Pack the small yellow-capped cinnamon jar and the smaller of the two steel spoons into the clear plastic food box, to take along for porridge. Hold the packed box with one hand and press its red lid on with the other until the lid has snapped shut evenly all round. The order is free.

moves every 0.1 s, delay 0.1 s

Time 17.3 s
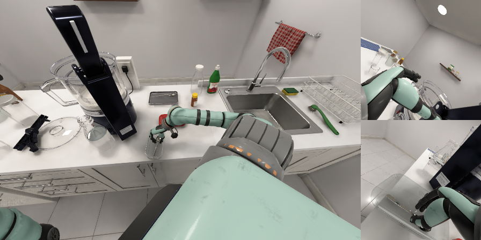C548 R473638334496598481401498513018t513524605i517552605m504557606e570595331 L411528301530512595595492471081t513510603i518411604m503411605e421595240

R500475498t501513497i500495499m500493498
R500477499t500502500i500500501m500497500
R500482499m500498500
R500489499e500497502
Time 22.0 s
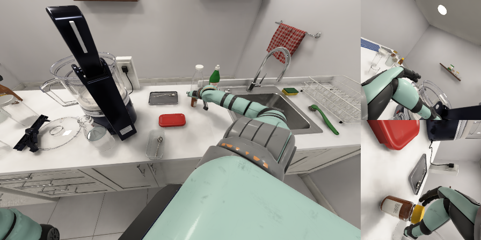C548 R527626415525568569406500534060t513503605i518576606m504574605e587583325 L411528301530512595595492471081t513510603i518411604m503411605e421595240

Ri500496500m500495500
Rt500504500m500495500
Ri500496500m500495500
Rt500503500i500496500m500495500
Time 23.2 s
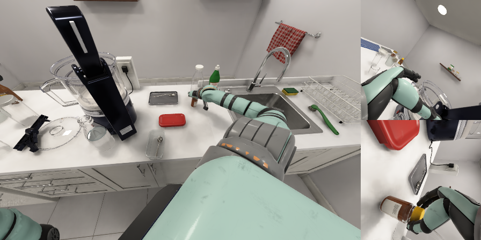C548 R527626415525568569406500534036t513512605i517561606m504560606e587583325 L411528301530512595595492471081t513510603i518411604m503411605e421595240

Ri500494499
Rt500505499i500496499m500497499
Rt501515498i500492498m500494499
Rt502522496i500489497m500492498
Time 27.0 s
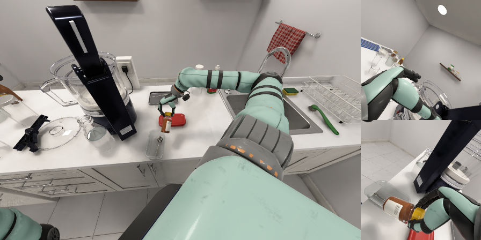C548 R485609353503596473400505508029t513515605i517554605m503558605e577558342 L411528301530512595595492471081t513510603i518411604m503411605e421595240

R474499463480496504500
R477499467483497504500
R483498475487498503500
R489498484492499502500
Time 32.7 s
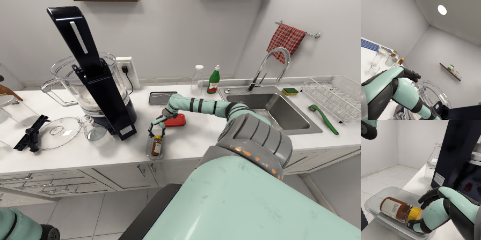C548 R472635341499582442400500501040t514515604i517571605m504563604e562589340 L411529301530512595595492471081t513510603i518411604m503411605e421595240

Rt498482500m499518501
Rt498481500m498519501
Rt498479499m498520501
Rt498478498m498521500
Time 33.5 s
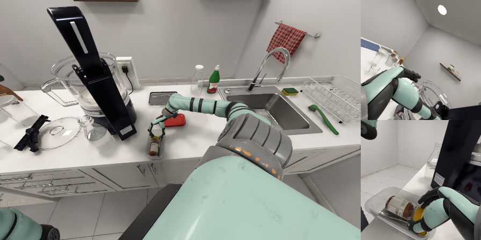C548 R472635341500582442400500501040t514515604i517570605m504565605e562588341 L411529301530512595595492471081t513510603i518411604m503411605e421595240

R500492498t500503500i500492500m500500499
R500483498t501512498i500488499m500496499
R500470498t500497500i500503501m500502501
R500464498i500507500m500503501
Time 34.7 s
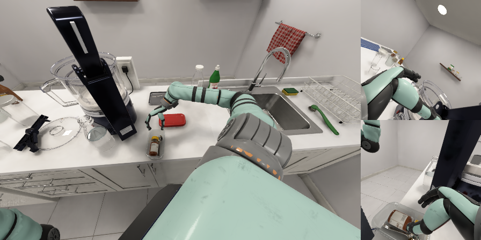C548 R472618341500582442400500501047t513509605i518569605m503569605e565579344 L411529301530512595595492471081t513510603i518411604m503411605e421595240

R513493516500511500500t500485500i500515500m500515500 L523532497497499502500e486518469
R517492521500516500500t500484499i500515499m500516500 L530543497496499502500e480518459
R516493520501519500500 L533550497495499502500e489519462
R513495516501519499500i500505499 L534552497494499502500e506523470
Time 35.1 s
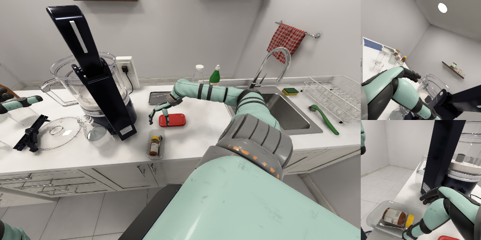C548 R477616348490582443401500517076t513495605i518584605m503583606e572574342 L420542301527516595596493474081t513510603i518411604m503411605e416602227

R511496513500519499500 L534552498494499502500e516524475
R510496512500520500500 L534551498494500502500e517522476
R509497510501520500500t500499500 L534552498495500503500e522523477
R508498508501520499500 L533551498495499503500e523521479
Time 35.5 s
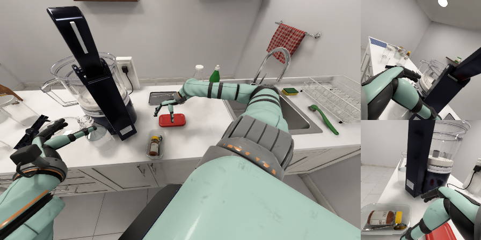C548 R482614355475582449411501545081t513490603i518590604m503589605e580567339 L435566300525525594597495476081t513510603i518411604m503411605e420612215

R507498508501520499500 L533550498494499502500e519515481
R507497508501520500500e507473498 L534550497494499502500e517511483
R508498508501520500500e505477497 L534551497495499502500e516510485
R508500507500519500500e507492495 L533551498495499502500e523512485
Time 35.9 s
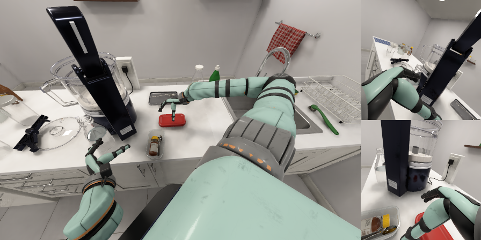C548 R485614360461583460429501570081t512489603i518589604m503589605e584556337 L449589300521533592598497479081t513510603i518411604m503411605e429619206

R507502508500519500500 L533551498495499502500e531513485
R508503510501520499500 L533551498495499502500e536512484
R510506512501521499500 L530550500495499502500e538510484
R510510513501521500500 L525548503496499501500e534507488
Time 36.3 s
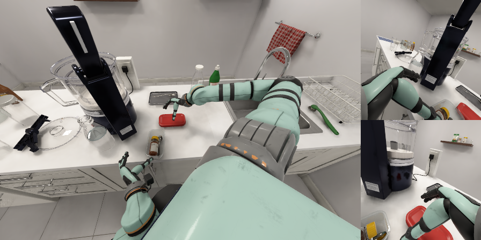C548 R488615365452583473452501588081t513489603i518589604m503589605e588559334 L464613300518540590598499481081t513510603i518411604m503411605e442625199

R511519515501519500500 L516542506497500501500e524504494
R512527518501518499500 L507535509e517502498
R511530518501515499500 L501530511
R509528515501511499500 L498527511e507499505
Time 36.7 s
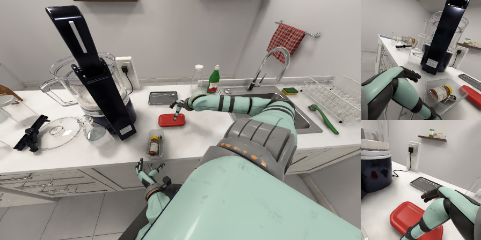C548 R493623373446583489479500598081t513489603i518589604m503589605e589576327 L472632303516544588598500482081t513510603i518411604m503411605e453627196

R506520510500507499500 L498519508e508500503
R504512505500504499500 L499511504e507500502
R502505502 L499505501
hold
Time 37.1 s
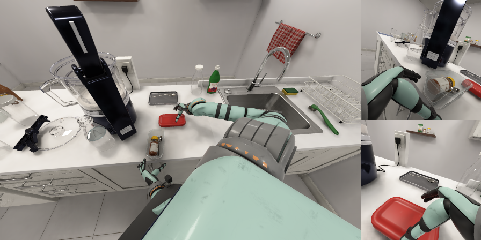C548 R496633378446584495491500600081t513489603i518589604m503589605e587585323 L472641306516544588598500482081t513510603i518411604m503411605e456627197

hold
hold
hold
L500498499
R499499500
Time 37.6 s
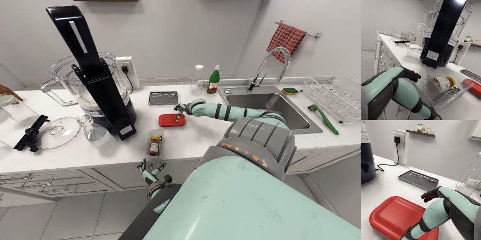C548 R496633378446584495491500600081t513489603i518589604m503589605e587586323 L472642307516544588598500482081t513510603i518411604m503411605e456627197

L499498499
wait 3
Rt500499500i500501500m500501500
Rt500494498i500507497m500504498
Rt498487493i500514492m500511494
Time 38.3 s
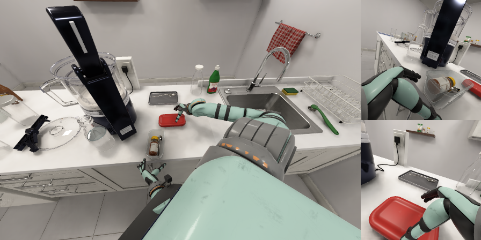C548 R496633378446584495491500600081t513489603i518590604m503589605e587586323 L471641307516544588598500482081t513510603i518411604m503411605e456627197

Rt499483489i500517489m500514491
Rt500485488i500515488m500514490
Rt501490491i500508492m500512491
Ri500506493m500508493
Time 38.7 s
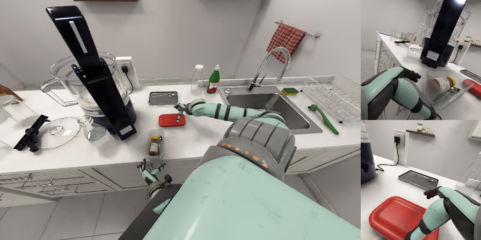C548 R496633378446584495491500600081t512473594i518605596m503603597e587586323 L471641307516544588598500482081t513510603i518411604m503411605e456627197

Ri500503496
hold
R498500499t500504504i500495504m500496504 L500499500
R495502499i500495504 L500500503
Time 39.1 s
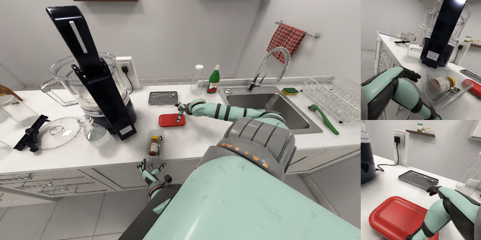C548 R496633378446584495491500600081t512469589i518610590m503610591e587586323 L471641307516544588598500482081t513510603i518411604m503411605e456627197

R491506498 L499502508500499500500
R487511498t500503502i500498502m500497502 L499504513e500498516
R486515498500501501500t500501500i500499501 L499504515e494496520
R490516498t500507504i500494503m500496501 L499503515e491495521
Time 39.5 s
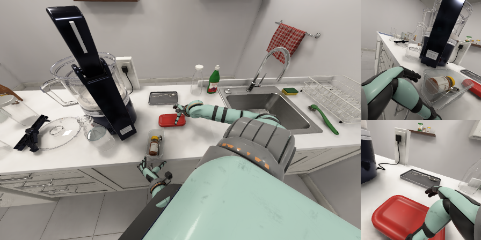C548 R493637378446584495491500600081t512473593i518605594m503606595e584590323 L471643310515544588598500483081t513510603i518411604m503411605e456626201

R494514498t500501501i500499500m500499500 L499502513e491495519
R498512498t500505503i500496503m500497502 L499501510e494496516
R500508499t500498499i500503499m500501500 L500500507e495496512
R501505499 L500500504e496497509
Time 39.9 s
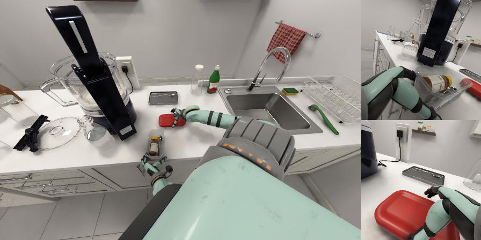C548 R490644378445584496492500600081t513476595i518602595m503603596e580596321 L471644316515544588599500483081t513510603i518411604m503411605e453624209

R500502499m500502499 L500500502e498498506
hold
hold
hold
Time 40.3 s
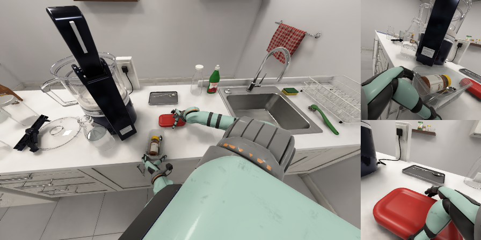C548 R490646378445584496492500600081t512475595i518604595m503604596e580597321 L471645318515544588598500483081t513510603i518410604m503411605e452623212

hold
hold
Ri500499500
Rt500505504i500495504m500495504 Li500501501
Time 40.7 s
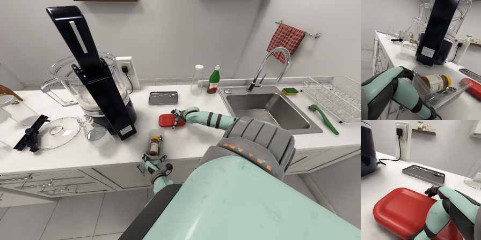C548 R490646378445584496492500600081t512475594i518604595m503605596e580597321 L471645318515544588598500483081t513510603i518410604m503411605e452623212

hold
Ri500496503
Ri500493504m500495503
Ri500493504m500495503
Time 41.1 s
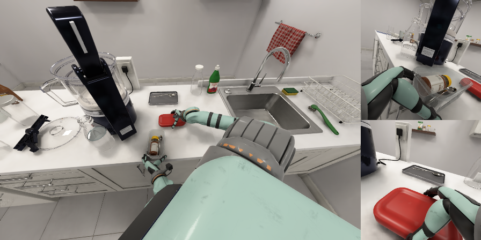C548 R490646378445584496492500600081t512479598i517599598m503600599e580597321 L471645318515544588598500483081t513510603i518412605m503411605e452623211

Rt500502500m500495503
Rt500504502i500500499m500495503
Rt500499499m500495503 Li500498499
Ri500502499m500495503
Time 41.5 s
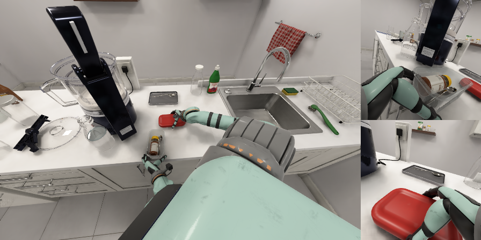C548 R490646378445584496492500600081t512481599i518595601m503594603e580597321 L471645318515544588598500483081t513510603i518413605m503411605e452623212

Rt500498499i500502499m500499500
Rt500504502i500498501m500499500 Li501497499
Rt500509504i500495502m500498500 Li501496499
Rt500512504i500493502m500496500
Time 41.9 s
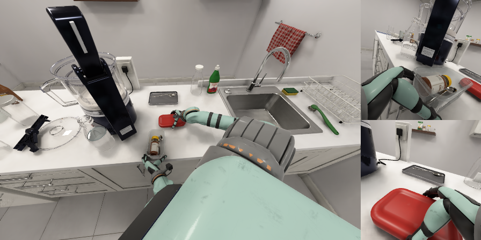C548 R490646378445584496492500600081t512481599i518596600m503592604e580597321 L471645318516544588598500483081t513510603i518412605m503411605e452623211

Rt500509503i500495502 Li500498499
Rt500509502i500494502m500493501 Li499500500
Rt500508503 Li499501500
hold
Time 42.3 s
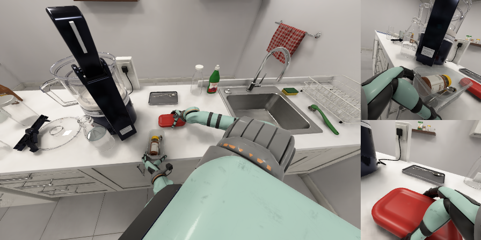C548 R490646378445584496492500600081t513486601i518593601m503592604e580597321 L471645318516544588598500483081t513510603i518410604m503411605e452623211

Rt499506502m501492502
hold
R500497499
R500495499
R499488499t498505501i499493503
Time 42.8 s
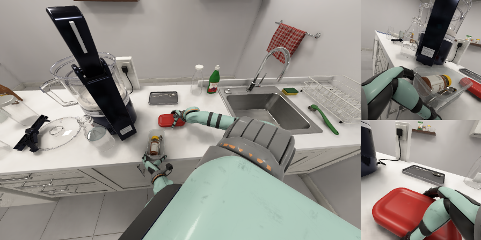C548 R490645378445584496492500600081t513486601i518594601m503593604e580597321 L471645318516544588598500483081t513510603i517411604m503411605e452623211

R499478499
R500469499
R500462498
R498463495500495500500
